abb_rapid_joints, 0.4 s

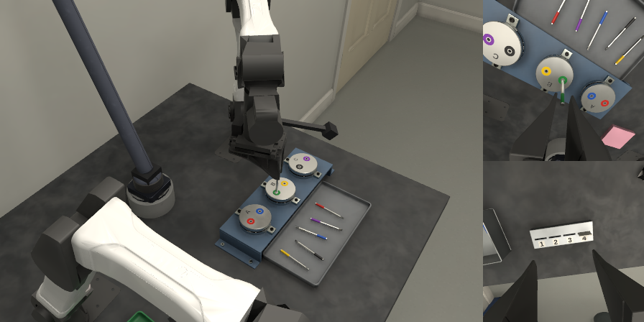R joints 0 28 71 84 89 0, 399 -294 118, -4 2 -100, 0 100 2, 75. L joints 53 -8 112 76 90 -111, 243 123 119, -1 0 -100, 28 -96 0, 18. Camera 529 -473 780, -38 61 -69, 85 53 0
T_ROB_R: MoveAbsJ [0.3,27.6,71.4,83.5,88.6,0.4], vmax, fine, tool0;
T_ROB_R: g_MoveTo 75.0;
T_ROB_L: MoveAbsJ [53.1,-7.9,112.2,75.7,89.6,-110.8], vmax, fine, tool0;
T_ROB_L: g_MoveTo 17.9;

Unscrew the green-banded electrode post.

T_ROB_L: MoveAbsJ [53.3,-8.1,112.5,74.9,89.5,-105.3], vmax, fine, tool0;
T_ROB_L: g_MoveTo 2.8;
